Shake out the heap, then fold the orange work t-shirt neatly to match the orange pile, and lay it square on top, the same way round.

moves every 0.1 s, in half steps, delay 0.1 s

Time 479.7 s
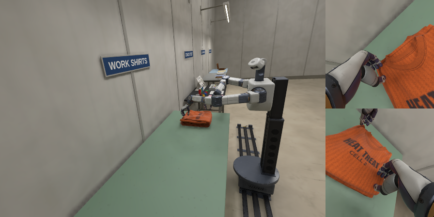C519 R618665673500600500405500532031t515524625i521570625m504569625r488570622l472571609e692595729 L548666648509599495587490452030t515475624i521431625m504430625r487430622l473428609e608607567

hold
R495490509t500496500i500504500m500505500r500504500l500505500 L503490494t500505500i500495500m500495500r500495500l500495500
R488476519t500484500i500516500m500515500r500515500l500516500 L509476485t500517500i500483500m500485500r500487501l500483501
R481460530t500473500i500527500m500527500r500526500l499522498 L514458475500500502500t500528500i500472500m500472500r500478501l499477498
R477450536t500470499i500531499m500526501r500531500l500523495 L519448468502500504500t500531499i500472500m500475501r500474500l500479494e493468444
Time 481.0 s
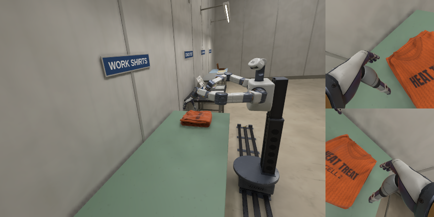C519 R605639693500600499405500532096t515488623i521605624m504606626r488607622l472604602e698584730 L558639631503600499587497452096t515512623i521395624m504394625r487393621l472396602e608594541

R472444541 L523444464500500502500e510470461
R474446541 L521446466502500504500e512474459
R479456534 L516456472
R484468526 L512468479
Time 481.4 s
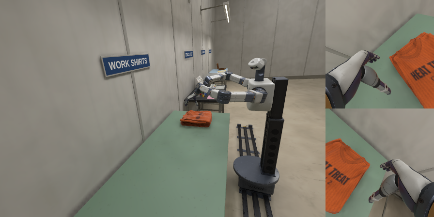C519 R599627701500600499405500532096t515488623i521605624m504606626r488607622l472604602e698581730 L562628623500600500588500452096t515512623i521395624m504394625r487393621l472396602e610589533

R491484513 L507484489500500500500
hold
R500500500
L498500500
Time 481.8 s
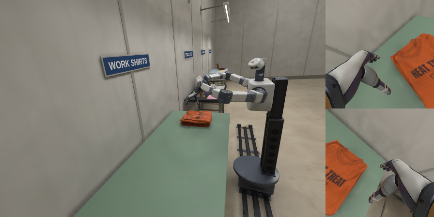C519 R598626702500600500405500532096t515488623i521605624m504606626r488607622l472604602e698581729 L563626622500600500588500452096t515512623i521395624m504394625r487393621l472396602e611588532

hold
L500500500
hold
hold
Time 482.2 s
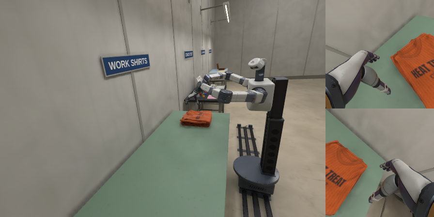C519 R598626702500600500405500532096t515488623i521605624m504606626r488607622l472604602e698581729 L563626622500600500588500452096t515512623i521395624m504394625r487393621l472396602e611588532

hold
hold
hold
hold
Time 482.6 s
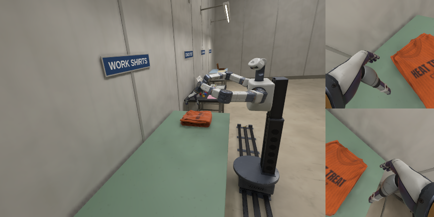C519 R598626702500600500405500532096t515488623i521605624m504606626r488607622l472604602e698581729 L563626622500600500588500452096t515512623i521395624m504394625r487393621l472396602e611588532

done
